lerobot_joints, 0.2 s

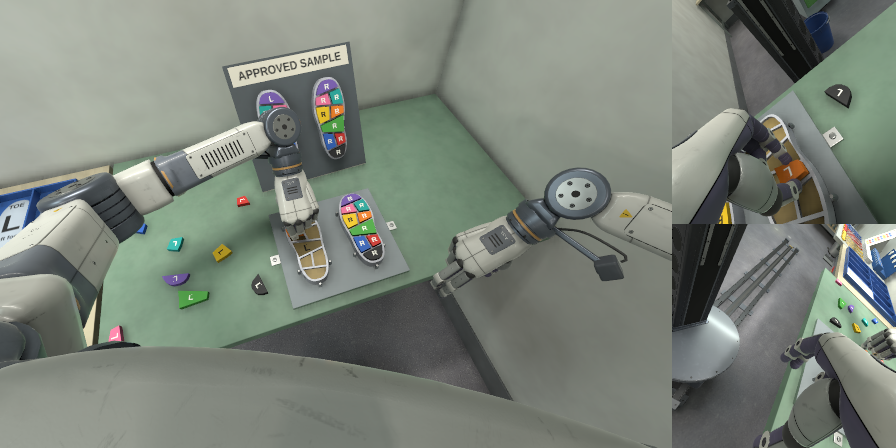R joints 66 62 -84 116 -70 68 105, 365 -188 107, 0 1 -100, -49 87 1, 86, tips 15 -4 124, 24 98 126, 6 98 126, -10 40 66, -22 39 60. L joints 53 35 -65 86 97 -102 -105, 445 164 58, -1 0 -100, 89 45 -1, 9, tips 15 -29 124, 16 -61 125, 7 -45 63, -10 -43 56, -22 -42 51. Torso joints 727. Base. Head 10 57. Camera 119 12 625, 53 9 -84, 17 -99 0
{"right_j1.pos": 65.9, "right_j2.pos": 62.5, "right_j3.pos": -84.4, "right_j4.pos": 115.9, "right_j5.pos": -70.4, "right_j6.pos": 67.5, "right_j7.pos": 104.5, "right_grip.pos": 90, "right_thumb_x.pos": 15.5, "right_thumb_y.pos": -3.7, "right_thumb_z.pos": 124.3, "right_index_x.pos": 23.6, "right_index_y.pos": 97.6, "right_index_z.pos": 125.6, "right_middle_x.pos": 6.3, "right_middle_y.pos": 97.8, "right_middle_z.pos": 125.5, "right_ring_x.pos": -10.0, "right_ring_y.pos": 40.5, "right_ring_z.pos": 65.8, "right_little_x.pos": -21.6, "right_little_y.pos": 38.7, "right_little_z.pos": 59.8, "left_j1.pos": 53.3, "left_j2.pos": 35.4, "left_j3.pos": -64.6, "left_j4.pos": 86.2, "left_j5.pos": 96.7, "left_j6.pos": -101.8, "left_j7.pos": -105.1, "left_grip.pos": 9, "left_thumb_x.pos": 15.1, "left_thumb_y.pos": -28.9, "left_thumb_z.pos": 124.3, "left_index_x.pos": 16.4, "left_index_y.pos": -60.6, "left_index_z.pos": 125.3, "left_middle_x.pos": 6.6, "left_middle_y.pos": -45.2, "left_middle_z.pos": 63.3, "left_ring_x.pos": -10.5, "left_ring_y.pos": -42.6, "left_ring_z.pos": 56.5, "left_little_x.pos": -22.0, "left_little_y.pos": -41.7, "left_little_z.pos": 51.5, "t1.pos": 727.1, "forward.pos": 0.0, "left.pos": 0.0, "turn_left.pos": 0.0, "pan.pos": 9.8, "tilt.pos": 57.4}

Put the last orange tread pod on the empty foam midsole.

{"right_j1.pos": 65.9, "right_j2.pos": 62.5, "right_j3.pos": -84.4, "right_j4.pos": 115.9, "right_j5.pos": -70.3, "right_j6.pos": 67.5, "right_j7.pos": 104.5, "right_grip.pos": 90, "right_thumb_x.pos": 15.5, "right_thumb_y.pos": -4.2, "right_thumb_z.pos": 124.3, "right_index_x.pos": 23.5, "right_index_y.pos": 97.8, "right_index_z.pos": 125.6, "right_middle_x.pos": 6.3, "right_middle_y.pos": 98.5, "right_middle_z.pos": 125.4, "right_ring_x.pos": -10.0, "right_ring_y.pos": 40.5, "right_ring_z.pos": 65.9, "right_little_x.pos": -21.4, "right_little_y.pos": 39.1, "right_little_z.pos": 59.5, "left_j1.pos": 53.3, "left_j2.pos": 35.4, "left_j3.pos": -64.7, "left_j4.pos": 86.4, "left_j5.pos": 96.3, "left_j6.pos": -101.6, "left_j7.pos": -105.0, "left_grip.pos": 0, "left_thumb_x.pos": 16.1, "left_thumb_y.pos": -40.9, "left_thumb_z.pos": 121.2, "left_index_x.pos": 17.8, "left_index_y.pos": -49.0, "left_index_z.pos": 121.6, "left_middle_x.pos": 6.6, "left_middle_y.pos": -45.4, "left_middle_z.pos": 63.1, "left_ring_x.pos": -10.7, "left_ring_y.pos": -42.8, "left_ring_z.pos": 56.3, "left_little_x.pos": -21.6, "left_little_y.pos": -41.5, "left_little_z.pos": 51.3, "t1.pos": 727.2, "forward.pos": 0.0, "left.pos": 0.0, "turn_left.pos": 0.0, "pan.pos": 9.8, "tilt.pos": 57.4}
